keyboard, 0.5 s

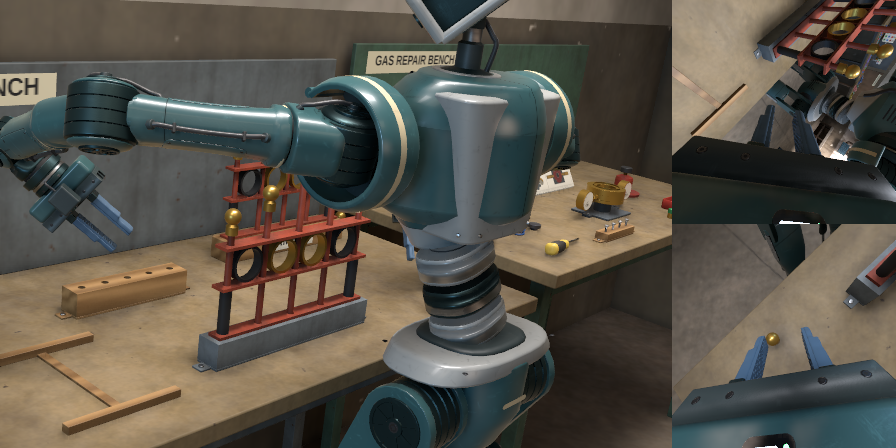R 253 588 1801, 15 81 -56, -97 0 -26, 48. L -283 462 1340, 78 62 8, 62 -78 9, 26. Base. Camera 700, 3 29 96, 99 -12 0

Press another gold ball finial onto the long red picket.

R> d22 f32 w18 q2
